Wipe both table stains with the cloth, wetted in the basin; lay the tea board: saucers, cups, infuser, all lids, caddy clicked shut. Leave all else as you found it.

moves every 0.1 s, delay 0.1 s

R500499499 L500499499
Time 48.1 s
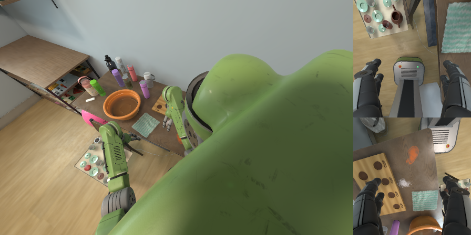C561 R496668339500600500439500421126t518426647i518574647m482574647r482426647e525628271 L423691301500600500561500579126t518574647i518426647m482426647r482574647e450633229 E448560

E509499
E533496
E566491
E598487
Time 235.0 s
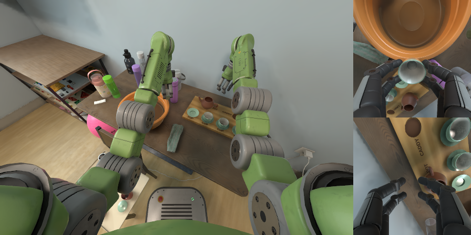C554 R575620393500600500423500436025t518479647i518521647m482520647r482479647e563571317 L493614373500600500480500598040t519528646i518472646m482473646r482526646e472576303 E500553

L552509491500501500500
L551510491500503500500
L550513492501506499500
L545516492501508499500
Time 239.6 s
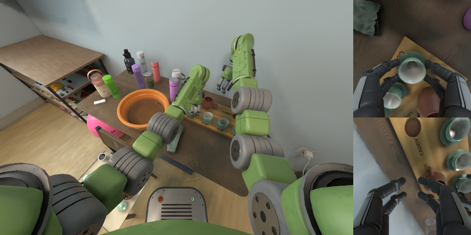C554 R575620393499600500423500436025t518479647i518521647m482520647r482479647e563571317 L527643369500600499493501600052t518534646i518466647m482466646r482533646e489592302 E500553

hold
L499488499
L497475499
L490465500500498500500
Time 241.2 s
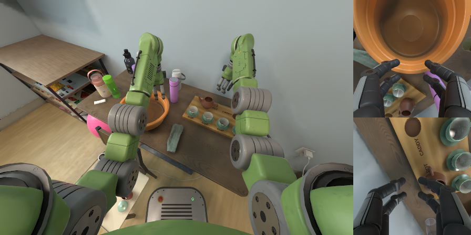C554 R575621392499600500423500436025t518479647i518521647m482520647r482479647e563573317 L470614373500600500473500596052t518534646i518466647m482466646r482533646e459576300 E500553

L445500498499490501500
L445498499500489501500
L445499498500489500500
L445499497500489500500
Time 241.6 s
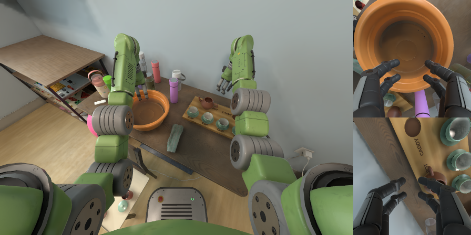C554 R575621393499600500423500436025t518479647i518521647m482520647r482479647e564573317 L449614373501600499460501592052t518534646i518466647m482466646r482533646e451576299 E500553

L445500496500489501500
L445501496500490501500
L445502494500490501500
L446503490501489501500
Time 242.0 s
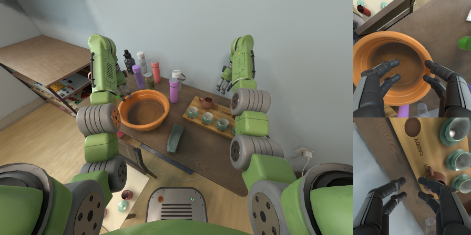C554 R575621393499600500423500436025t518479647i518521647m482520647r482479647e564573317 L425614372501600499446501584052t518534646i518466647m482466646r482533646e439575300 E500553

L448505486501489500500
L452509479500490500500
L456513472500490501500
L462517465500489501500
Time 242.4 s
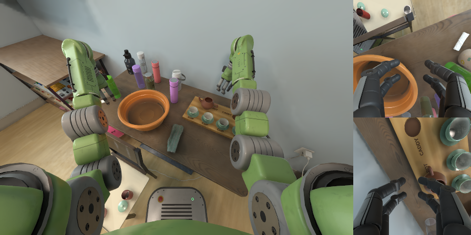C554 R575621393500600500423500436025t518479647i518521647m482520647r482479647e564573317 L402617366501600500433501574052t518534646i518466647m482466646r482533646e429578297 E500553

L466519461500489501500
L468521460500489500500
L469521459499490500500
L471522459499490500500
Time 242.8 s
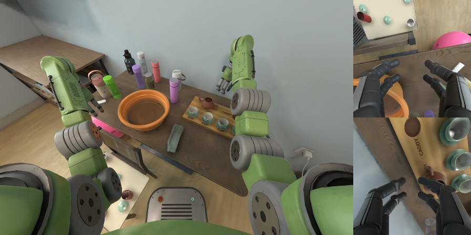C554 R575621393499600500423500436025t518479647i518521647m482520647r482479647e564573317 L384627348501600501420500561052t518534646i518466647m482466646r482533646e423589284 E500553

L472523459499489500500
L472524460499489500500
Re500501501 L473526461500490501500e495516479
L474530463500490501500
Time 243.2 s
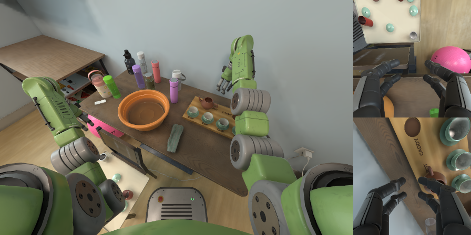C554 R575621393500600500423500436025t518479647i518521647m482520647r482479647e564573317 L372637330501600500412501547052t518534646i518466647m482466646r482533646e421597273 E500553

L476534465500489500500
L479539470499489500500
L483544475499490500500
L488549482500490501500
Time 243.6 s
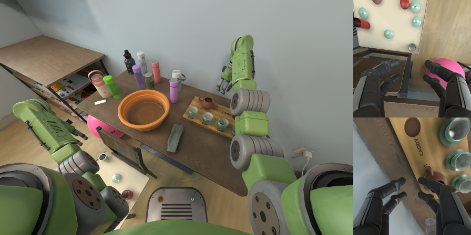C554 R575621393500600500423500436025t518479647i518521647m482520647r482479647e564573317 L362654316501600500405501532052t518534646i518466647m482466646r482533646e419608267 E500553

L492552489500489501500
L497553495500489501500
L500553499500490501500
L503553503500493501500
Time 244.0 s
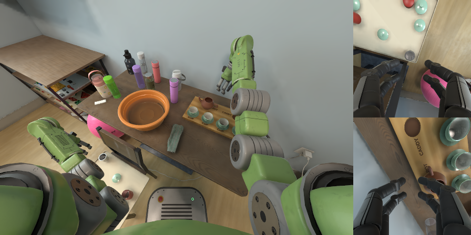C554 R575621393500600500423500436025t518479647i518521647m482520647r482479647e564573317 L359677312501600499401501517052t518534646i518466647m482466646r482534646e419620265 E500553

L506552507501496501500
L508550508
L508546508
L506538507
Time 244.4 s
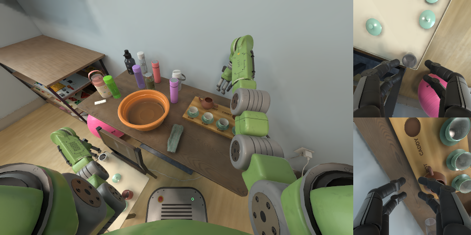C554 R575621393500600500423500436025t518479647i518521647m482520647r482479647e564573317 L361700315501600499401501511052t518534646i518466647m482466646r482534646e419626267 E500553

L505528505
L503514503
hold
hold
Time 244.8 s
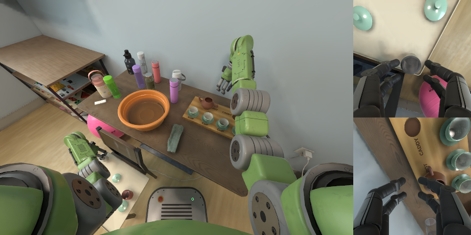C554 R575621393500600500423500436025t518479647i518521647m482520647r482479647e564573317 L363711317501600500401501511052t518534646i518466647m482466646r482534646e419627268 E500553

hold
hold
hold
L501499500
L502499500
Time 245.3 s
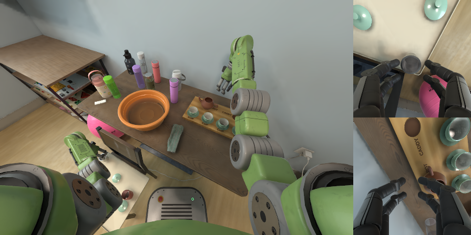C554 R575621393500600500423500436025t518479647i518521647m482520647r482479647e564573317 L363710317500600500401500511052t518534646i518466647m482466646r482534646e419627268 E500553

hold
hold
hold
L502509499e499507502
L502517500e498507503
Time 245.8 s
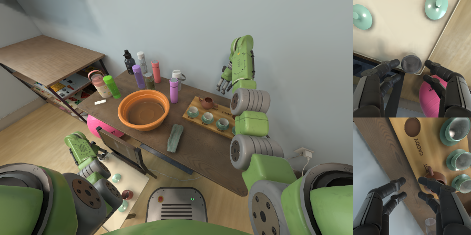C554 R575621393500600500423500436025t518479647i518521647m482520647r482479647e564573317 L363710317500600500401500511052t518534646i518466647m482466646r482534646e419627268 E500553

L502519500e497504504
L500515500e496500504
L501510498e498500503
Le499499501
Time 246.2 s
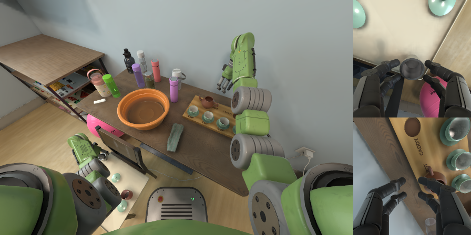C554 R575619393500600500423500436025t518479647i518521647m482520647r482479647e564571317 L364716317500600500401501512052t518534646i518466647m482466646r482534646e418627269 E500553

hold
Lt500498500i500503500m500503500r500498500
Lt500496500i500505500m500505500r500495500
Lt500496500i500505500
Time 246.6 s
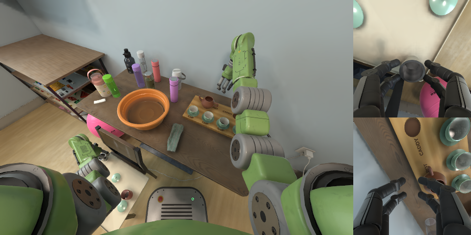C554 R575619393500600500423500436025t518479647i518521647m482520647r482479647e564571317 L363717317500600500401500511048t518532646i518468647m482468646r482532646e418627269 E500553

Lt500496500i500505500m500505500r500495500
Lt500496500i500505500m500505500r500495500
Lt500500501i500501500m500501500r500500501
Lt500497500i500506499m500505499r500495499
Lt500493498i500511497m500510497r500489497
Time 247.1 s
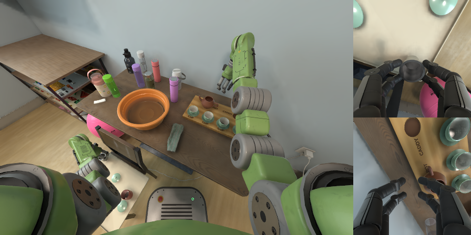C554 R575619393500600500423500436025t518479647i518521647m482520647r482479647e564571317 L363717317500600500401500511042t518529647i518471647m482471647r482529647e418627269 E500553

Lt500490497i500514496m500514496r500485496
hold
Lm500512497r500487497
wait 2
R492498495500498500500 L500489499
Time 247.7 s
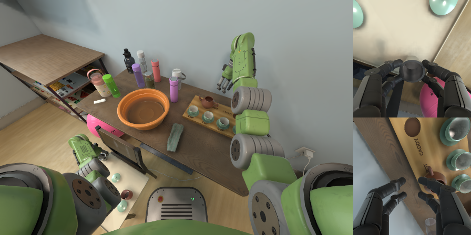C554 R575619393500600500423500436025t518479647i518521647m482520647r482479647e564571317 L363717317500600500401500511039t519528646i518473646m482473646r482528646e418627269 E500553

R483496491500497500500 L498478497
R474494488500495500500 L493473491
R467493485500494500500 L489472485500499500500
R461492484500493500500 L489478485500496500500
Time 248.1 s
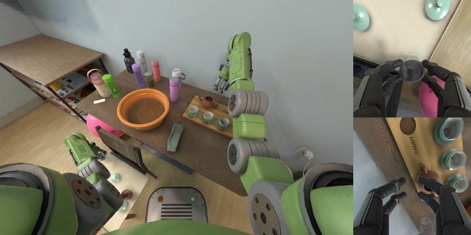C554 R568618390500600501426500433025t518479647i518521647m482520647r482479647e560573315 L362709315500600500401500511039t519528646i518473646m482473646r482528646e419627267 E500553

R459492483499492500500 L491487489500493500500
R461493484499493500500 L495494493499495500500
R464494485499494500500
R472494488500495500500
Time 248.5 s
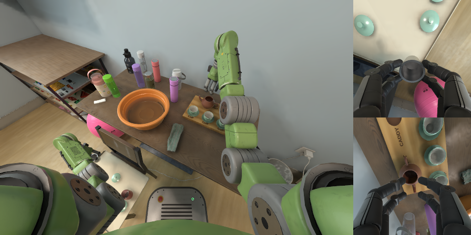C554 R551614383500600501434501425025t518479647i518521647m482521647r482479647e552574309 L358703311500600500400500505039t519528646i518473646m482473646r482528646e419626265 E500553

R480495491500496501500
R490497494
R498499497499499501500
R501500499
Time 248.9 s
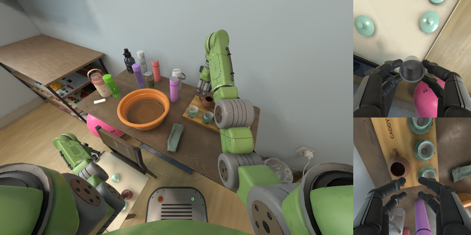C554 R541612380500600501438500421025t518479647i518521647m482521647r482479647e547574306 L358703311500600500400500504039t519528646i518473646m482473646r482528646e419626265 E500553

R501500499500500500500
hold
R501499499
B499501501
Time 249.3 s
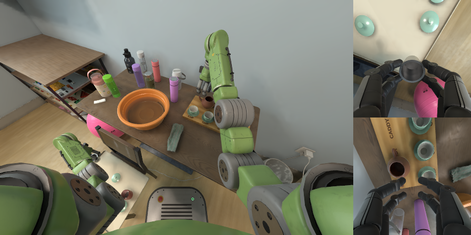C554 R541613379500600500439500421025t518479647i518521647m482521647r482479647e547574306 L358703310500600500400500505039t519528646i518473646m482473646r482528646e419626265 E500553

B495504506
B486510517
B475516529
L499499497501500499500 B465522540
